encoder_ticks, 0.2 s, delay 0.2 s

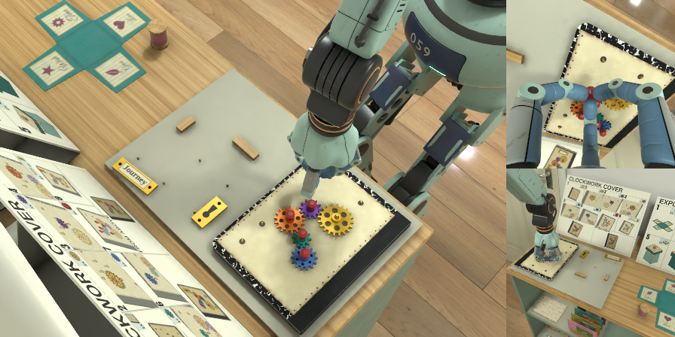R joints -15 27 107 -5 37 -74, 442 118 861, 1 -1 -100, -3 100 -1, 8, tips 0 -12 132, 11 6 132, -10 6 132. Torso joints 240. Camera 839 442 1713, -33 -39 -86, -80 60 3
1883,2350,3268,1993,2466,1208,8,0,-12,132,11,6,132,-10,6,132,240

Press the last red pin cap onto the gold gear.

1813,2395,3206,1983,2490,1330,0,0,-6,128,1,0,125,-1,1,126,240
